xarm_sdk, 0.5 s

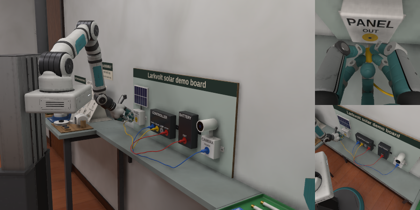R 317 579 105, 63 47 -63, -6 -77 -63, 21, tips 0 -20 146, 19 -6 147, 11 10 147, 13 -17 93, -9 -3 145. Base. Camera 492 -1299 567, 0 98 -19, 100 0 1
arm.set_servo_cartesian([316.7, 579.3, 104.9, -134.7, -27.2, -29.0])
arm.set_gripper_position(113)
arm.move_thumb(0.0, -19.9, 146.4)
arm.move_index(19.4, -6.3, 146.6)
arm.move_middle(10.9, 10.0, 147.2)
arm.move_ring(12.6, -16.7, 93.4)
arm.move_little(-9.5, -3.2, 144.9)
base.move(0.0, 0.0, 0.0)

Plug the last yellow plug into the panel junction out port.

arm.set_servo_cartesian([316.6, 579.6, 104.5, -134.3, -27.1, -29.2])
arm.set_gripper_position(32)
arm.move_thumb(0.0, -20.0, 146.4)
arm.move_index(19.4, -6.5, 146.6)
arm.move_middle(0.1, 0.4, 139.7)
arm.move_ring(12.6, -16.6, 93.3)
arm.move_little(1.6, 1.9, 137.9)
